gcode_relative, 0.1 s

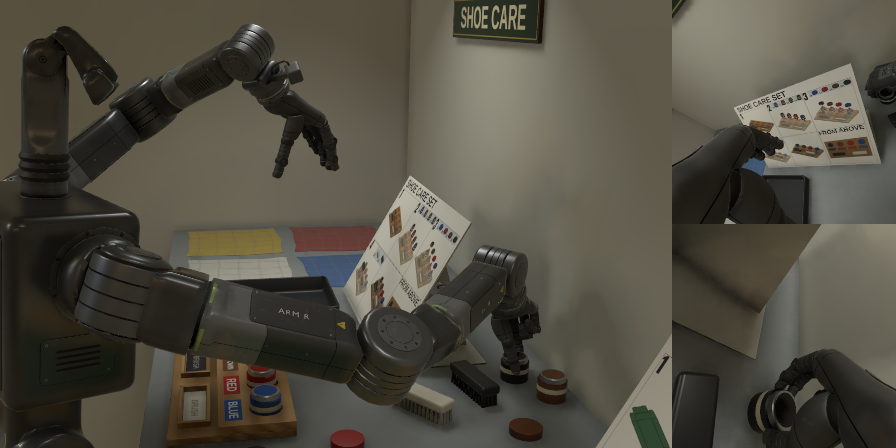R 706 -282 36, 17 -20 -97, 77 64 0, 40, tips 15 17 124, 24 72 125, 6 72 125, -10 40 59, -21 40 54. L 481 12 353, 0 0 -100, -100 0 0, 96, tips 15 12 123, 21 -106 124, 4 -106 125, -13 -107 122, -28 -104 102. Base. Camera -312 -1056 602, 61 75 -25, 78 -63 0

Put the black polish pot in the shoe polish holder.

T1 G91 G1 X-0.3 Y0.2 Z3.2 A0.0 B0.0 C0.0 S25.3
T1 M100 (ring) 0.1 0.8 -1.6
T1 M100 (little) -0.3 0.8 -1.1
